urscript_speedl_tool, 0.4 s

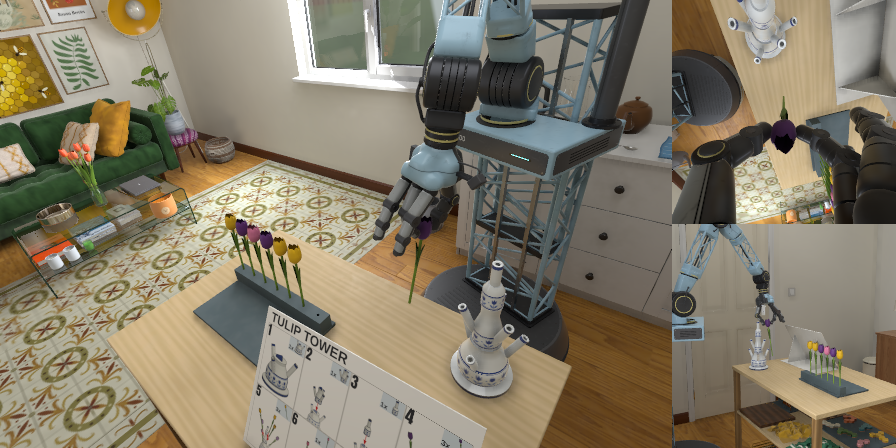R 134 435 634, -14 99 0, -83 -12 -54, 29, tips 0 -27 175, 30 94 176, 0 25 177, -30 94 177. Base. Camera 776, -6 54 84, 99 11 0

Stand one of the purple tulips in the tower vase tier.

speedl(in_tool([0.149, -0.157, -0.093, -0.11, -0.13, 0.00]), a=5)
rq_move(232)
set_thumb([0.000, 0.000, 0.000])
set_index([0.000, 0.000, 0.000])
set_middle([0.000, 0.000, 0.000])
set_ring([0.000, 0.000, 0.000])
set_base([0.000, 0.000, 0.000])
